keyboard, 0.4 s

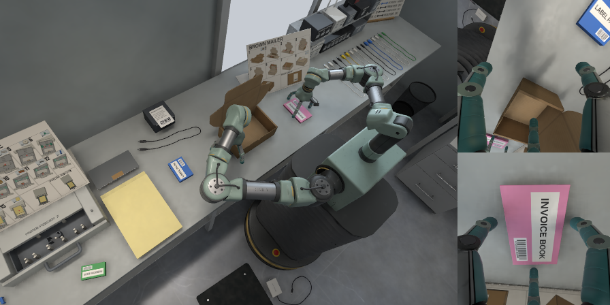R 538 1164 960, 0 100 0, -99 0 -10, 131, tips 0 -73 147, 63 36 147, -64 37 147. L 133 1026 584, 0 100 0, -99 0 -14, 142, tips 0 82 147, 70 -41 147, -70 -41 147. Base. Camera 1190, 11 87 48, 99 -12 0

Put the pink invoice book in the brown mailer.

R> f4 x15 thumb 0 7 2 index -12 -7 2 middle 11 -6 1
